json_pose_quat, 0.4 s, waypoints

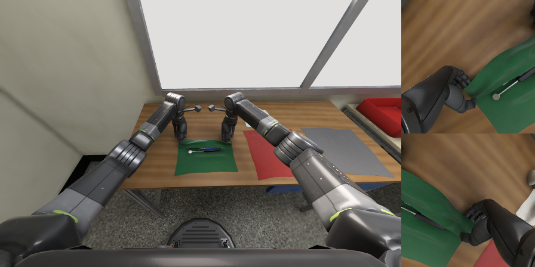R 525 -138 872, -64 -1 -77, 77 2 -64, 40, tips 15 20 124, 21 74 125, 4 74 126, -13 75 121, -27 77 109. L 525 97 872, -64 3 -77, -77 4 64, 40, tips 15 -19 124, 21 -75 126, 4 -74 125, -13 -75 121, -27 -77 109. Base. Head 0 49. Camera 75 -1 1445, 65 0 -76, 0 -100 0
{"right": {"position": [0.525, -0.138, 0.872], "rotation": [0.240, -0.657, -0.671, 0.244], "gripper": 0.040, "thumb": [0.015, 0.020, 0.124], "index": [0.021, 0.074, 0.125], "middle": [0.004, 0.074, 0.126], "ring": [-0.013, 0.075, 0.121], "little": [-0.027, 0.077, 0.109]}, "left": {"position": [0.525, 0.097, 0.872], "rotation": [0.236, 0.648, -0.682, -0.244], "gripper": 0.040, "thumb": [0.015, -0.019, 0.124], "index": [0.021, -0.075, 0.126], "middle": [0.004, -0.074, 0.125], "ring": [-0.013, -0.075, 0.121], "little": [-0.027, -0.077, 0.109]}, "base": [0.000, 0.000, 0.000], "head": [-0.001, 0.849]}

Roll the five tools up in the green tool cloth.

{"right": {"position": [0.516, -0.138, 0.863], "rotation": [0.081, -0.695, -0.709, 0.086], "thumb": [0.015, 0.020, 0.125], "middle": [0.004, 0.075, 0.125], "little": [-0.027, 0.078, 0.109]}, "left": {"position": [0.516, 0.097, 0.872]}}
